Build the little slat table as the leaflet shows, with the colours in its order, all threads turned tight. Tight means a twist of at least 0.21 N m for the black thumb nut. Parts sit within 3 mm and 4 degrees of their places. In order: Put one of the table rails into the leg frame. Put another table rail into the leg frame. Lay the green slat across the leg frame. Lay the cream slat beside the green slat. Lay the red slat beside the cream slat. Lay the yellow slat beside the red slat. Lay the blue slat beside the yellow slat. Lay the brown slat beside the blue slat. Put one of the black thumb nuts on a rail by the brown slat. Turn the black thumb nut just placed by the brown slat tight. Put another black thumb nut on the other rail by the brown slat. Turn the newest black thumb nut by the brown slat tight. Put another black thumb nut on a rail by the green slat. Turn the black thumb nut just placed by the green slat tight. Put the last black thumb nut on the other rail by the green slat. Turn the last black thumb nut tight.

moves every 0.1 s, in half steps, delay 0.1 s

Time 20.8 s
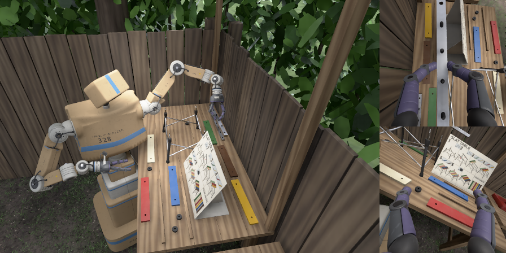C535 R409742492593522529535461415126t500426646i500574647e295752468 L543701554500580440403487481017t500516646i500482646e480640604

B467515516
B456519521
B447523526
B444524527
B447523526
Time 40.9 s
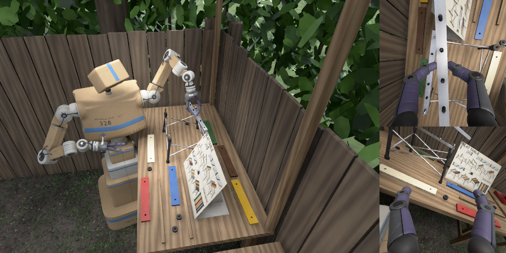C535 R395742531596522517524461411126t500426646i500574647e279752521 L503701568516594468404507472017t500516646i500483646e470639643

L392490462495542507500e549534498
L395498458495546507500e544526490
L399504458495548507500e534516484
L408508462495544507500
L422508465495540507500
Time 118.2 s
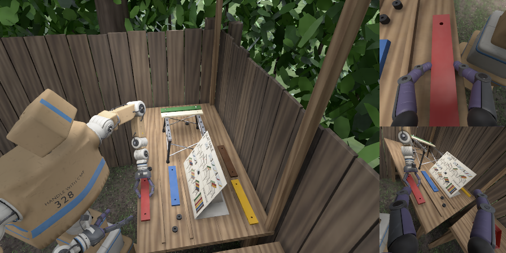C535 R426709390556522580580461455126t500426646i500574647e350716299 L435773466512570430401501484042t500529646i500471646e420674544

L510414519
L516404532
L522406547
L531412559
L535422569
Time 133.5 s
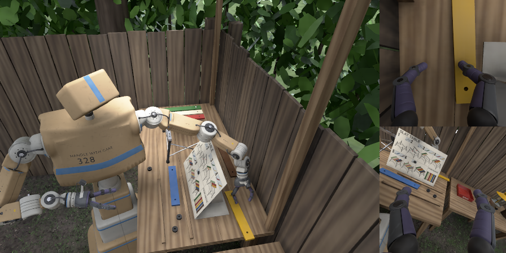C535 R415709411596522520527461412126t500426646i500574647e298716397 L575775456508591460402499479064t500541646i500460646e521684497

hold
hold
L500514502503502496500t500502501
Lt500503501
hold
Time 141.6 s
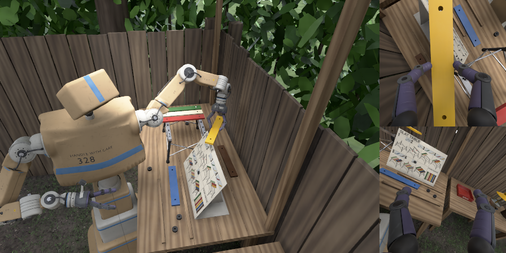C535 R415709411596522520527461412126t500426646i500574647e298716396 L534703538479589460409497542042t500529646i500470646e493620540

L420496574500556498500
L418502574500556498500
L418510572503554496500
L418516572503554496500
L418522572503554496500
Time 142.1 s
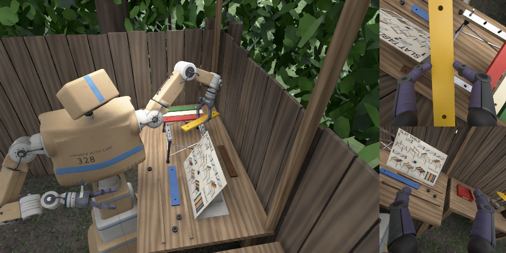C535 R415709411596522520527461412126t500426646i500574647e298716396 L514704557466590474440500580042t500529646i500470646e492615536

L420526568502550498500
L425534563502546498500e507500495
L432538556504542499500e508506499
L448536544502532498500e505510505
L466528528502522498500
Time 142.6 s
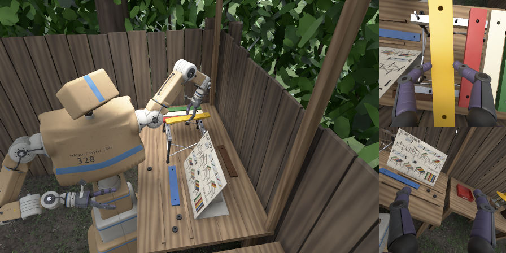C535 R415709411596522520527461412126t500426646i500574647e298716396 L495713574460591491477500597042t500529646i500470646e492615536

L482522514
L489516507502504500500
L496510503
L498504502
L498500500
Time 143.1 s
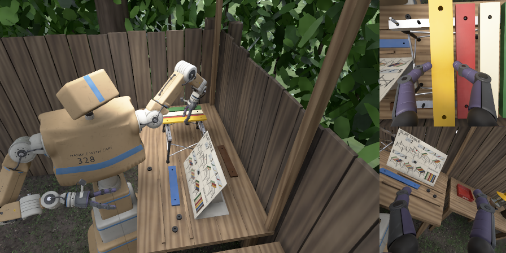C535 R415708411596522520527461412126t500426646i500574647e298716396 L492718577460591494484500599042t500529646i500470646e493617538

hold
hold
hold
hold
hold
hold
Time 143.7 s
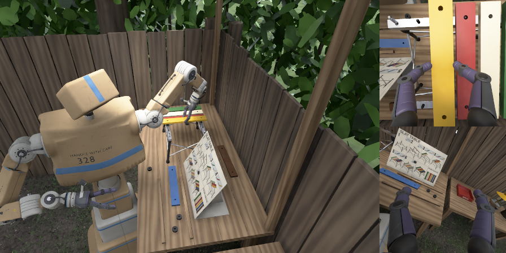C535 R415709411596522520527461412126t500426646i500574647e298716396 L492718577460591494484499599042t500529646i500470646e493617538

L500498500
hold
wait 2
L498500500
L498502500
L498504500
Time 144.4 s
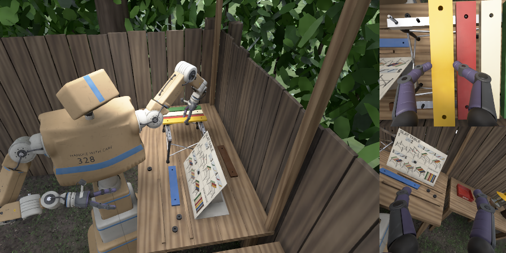C535 R415709411596522520527461412126t500426646i500574647e298716396 L492719577459591494484500599042t500529646i500470646e494618538

L498506500
L498506500
L498504502500500498500
L498504502
L498506500
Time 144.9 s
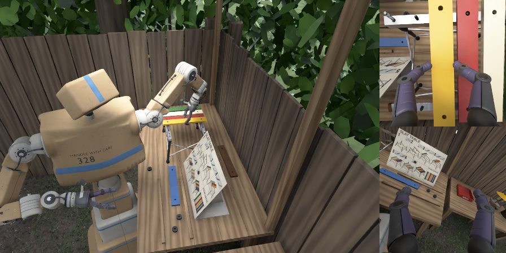C535 R415708411596522520527461412126t500426646i500574647e298716396 L492721577460592494484500599042t500529646i500470646e494619539

L498506500
L498504500
L498504500
L498504500
L498502500
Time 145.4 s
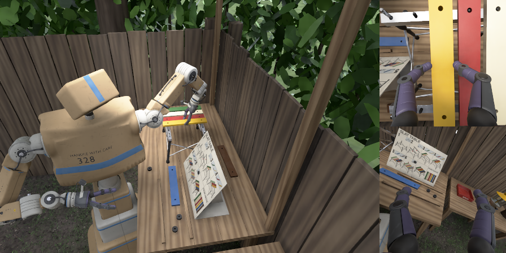C535 R415708411596522520527461412126t500426646i500574647e298716396 L492723577460592494484500599042t500529646i500470646e494620540

hold
L498498500
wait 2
L498498500498500500500t500493499i500511498
Lt500500499i500501500
Lt500502500i500498500
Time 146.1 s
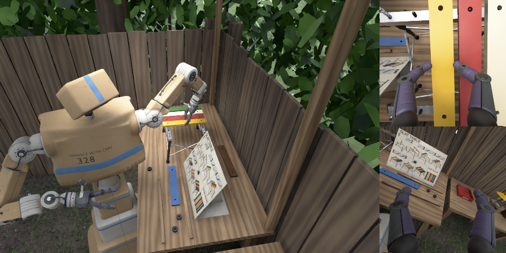C535 R415708411596522520527461412126t500426646i500574647e298716396 L492724577460591493484500599044t500530646i500470647e494621540

Lt500504500i500496500
Lt500505500i500495500
Lt500505500
Lt500505500
hold
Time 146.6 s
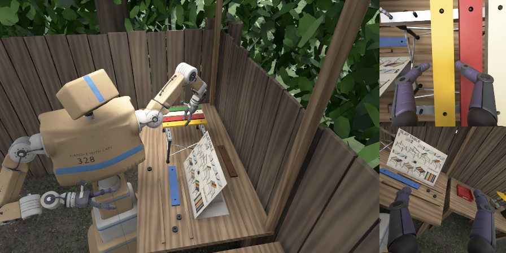C535 R415709411596522520527461412126t500426646i500574647e298716396 L492724577460591493484500599053t500534645i500464647e494621540

Lt500505501
Lt500506501
hold
Lt500506501
hold
L496494503
L496488503
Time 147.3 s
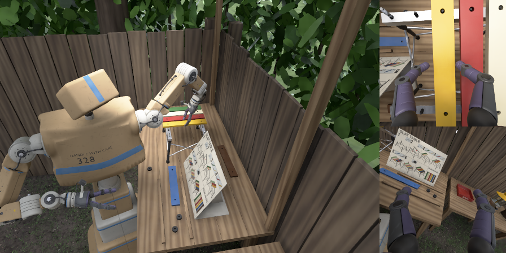C535 R415709411596522520527461412126t500426646i500574647e298716396 L492723577460591493484500599055t500536646i500464647e494620540

L496478503
L496468501
L494460483t500498500
L489456458500502500500t500496499
L485462429499504504500
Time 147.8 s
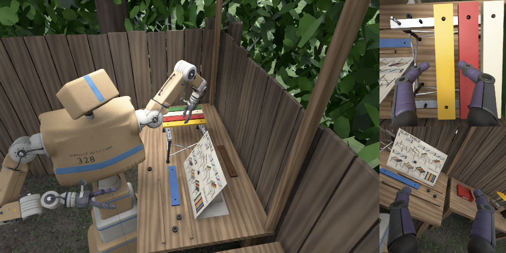C535 R415708411596522520527461412126t500426646i500574647e298716396 L491716573460592494485500599057t500538646i500464647e492614535

L480474405499506508500
L476488394498502512500
L474498390500498514500
L472508391500494514500
L473516400498492514500
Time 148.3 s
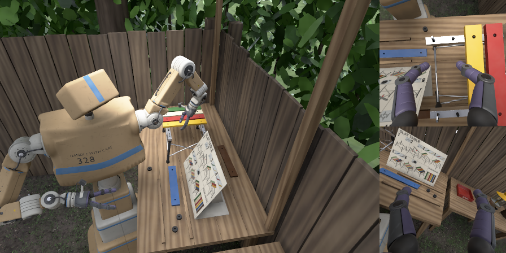C535 R415709411596522520527461412126t500426646i500574647e298716396 L485713547451587495486497599055t500536646i500464647e490605523

L472522404496490516500
L471528411496490516500
L471538413498492516500
L469550415496492516500
L467562415496494518500
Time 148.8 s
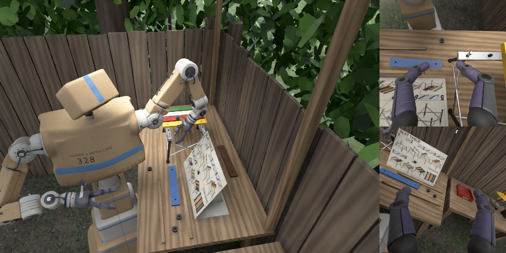C535 R415709411596522520527461412126t500426646i500574647e298716396 L478723523440579490479496598055t500536646i500464647e497611524

L466570423494498517500
L465576429494504515500
L464586433494510515500
L467584443492518513500
L470582452492524511500
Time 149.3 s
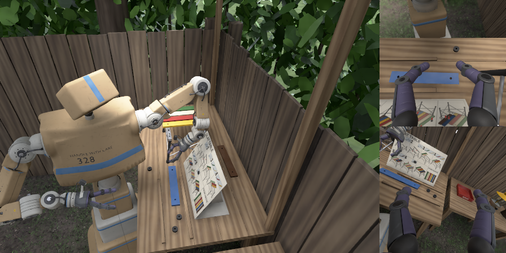C535 R415709411596522520527461412126t500426646i500574647e298716396 L469744505427568491486498599055t500536646i500464647e515639526

L475572460493528507500
L478566465493532505500
L484556470496538503500
L486552472496544503500
L491542477496546501500
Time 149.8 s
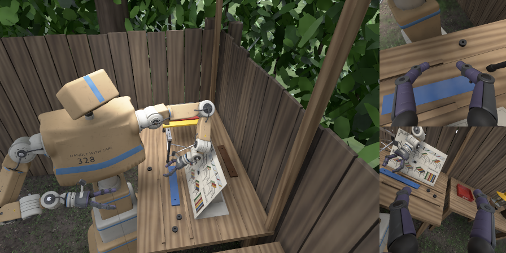C535 R415709411596522520527461412126t500426646i500574647e298716396 L464759497423564508512502599055t500536646i500464647e519666524

L493536477496548501500
L499524480498552500500e495584419
L500516482500556500500e504548392
L507508481500562498500e511514370
L513502481501564496500e508494360
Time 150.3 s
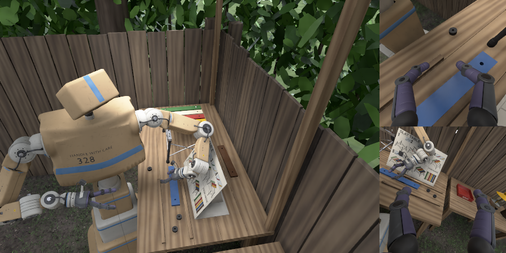C535 R415708411596522520527461412126t500426646i500574647e298716397 L464767491435562543559506580055t500536646i500464647e518691501

L518496484501566496500e498482359
L520490486501566494500e488474363
L522486489503566494500e475472368
L523486491505560495500e465476382
L521492493505552495500e459484400
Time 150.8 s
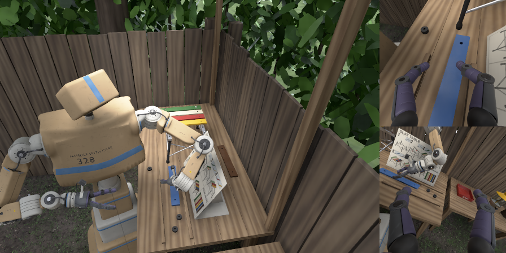C535 R415709411596522520527461412126t500426646i500574647e298716397 L471766488471563572594502535055t500536646i500464647e514685468

R498498502 L519502494504544497500e455492413
L514512498504532497500e460500438
L508516499502516498500e472504464
L502516500e484504482
hold
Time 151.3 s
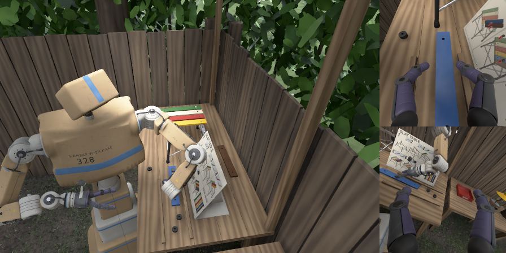C535 R415709411596522520527461412126t500426646i500574647e298716397 L475768487491561578599500512055t500536646i500464647e506684454

hold
hold
L500506500
L500516498e489504489
L501524496e484504484
L501526496498500500500e484508486
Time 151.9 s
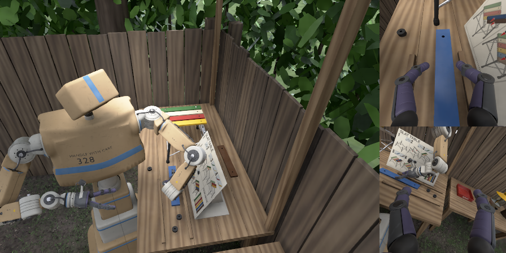C535 R415709411596522520527461412126t500426646i500574647e298716397 L475771487491561578599500512055t500536646i500464647e504685452

L500526498
L500522500
L498516500
L498508502
L496504501
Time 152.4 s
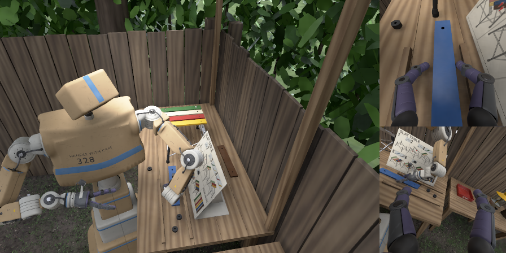C535 R415709411596522520527461412126t500426646i500574647e298716397 L475777486491562578599500512055t500536646i500464647e501688451

L494500501
L490498501
L488498500
L490498501
L492498501
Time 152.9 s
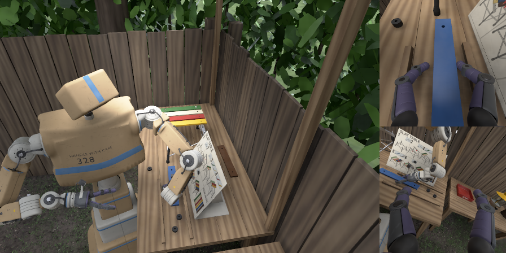C535 R415709411596522520527461412126t500426646i500574647e298716397 L473778486491562578599500512056t500536646i500464647e500689450

L498498502t500499501
L504498503
L506498503
hold
Lt500500499
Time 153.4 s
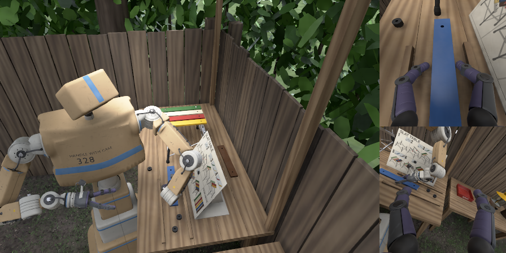C535 R415709411596522520527461412126t500426646i500574647e298716397 L473778486491562578599500512055t500536647i500464647e500689451

Li500501500
hold
hold
L500498502
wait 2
Lt500495500i500505500
hold
Lt500495500i500505500
Lt500501500i500505500
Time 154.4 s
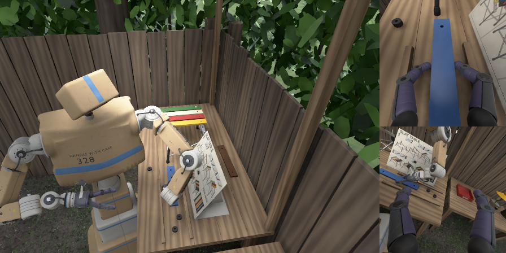C535 R415709411596522520527461412126t500426646i500574647e298716397 L473778486491562578599500512046t500531646i500468647e500689451

L500498502t500501500i500501500
Lt500495499i500508498
Lt500489498i500515496
Lt500486497i500520494
L500498502
Lt500486497i500520495
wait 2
L499490504
L497482504
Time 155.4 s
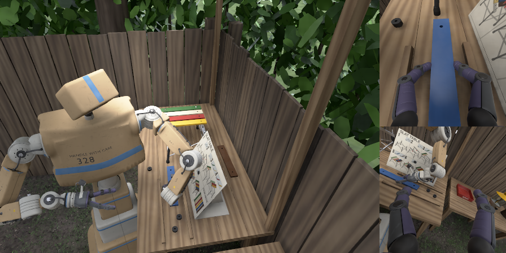C535 R415709411596522520527461412126t500426646i500574647e298716397 L473778486491562578599500512042t500529646i500470646e501689451

L497468508
L496456514500496500500
L493442525500476500500
L493434537498454500500
L492438543496440501500
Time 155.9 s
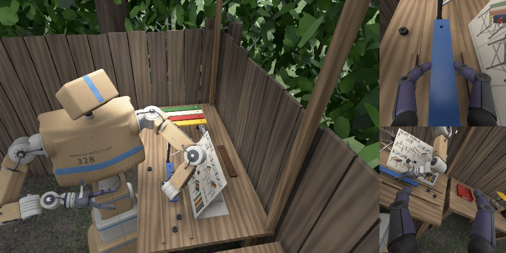C535 R415709410596521520527461412126t500426646i500574647e298716397 L472768490482563576597499523042t500529646i500470646e512680461

L493450541496438501500
L493454537498436502500
L491456535498436502500
L491456537498438502500
L491456535498438502500
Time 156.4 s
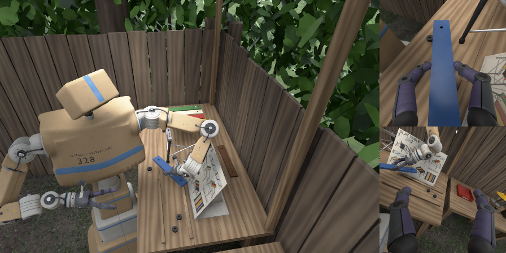C535 R415709411596522520527461412126t500426646i500574647e298716397 L470755499445565553570502571042t500529646i500470646e524670500

L491450535498438502500
L491444535497438504500
L495432542501438504500e427466658
L500422548503440504500e413450636
L509414558505448505500e416426604
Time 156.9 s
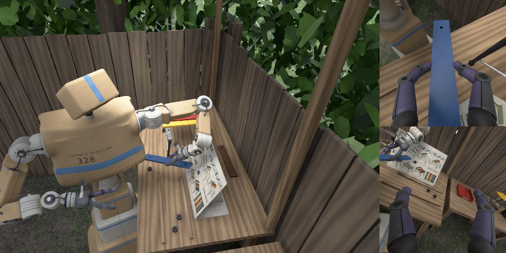C535 R415709411596522520527461412126t500426646i500574647e298716397 L468741507425564514522504598042t500529646i500470646e509660542

L515414567507456505500e424412569
L527422574507466505500e448404527
L534430581505474505500e468400498
L538444580502482502500e492408471
L538456578502488500500e513422449
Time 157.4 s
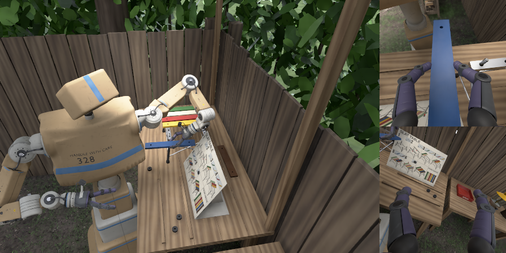C535 R415708411596522520527461412126t500426646i500574647e298716397 L475721525422562490488500599042t500529646i500470646e496636549

L538464578e531440433
L540468580e546462423
L543472586e558492425
L546478593e561522433
L544492593
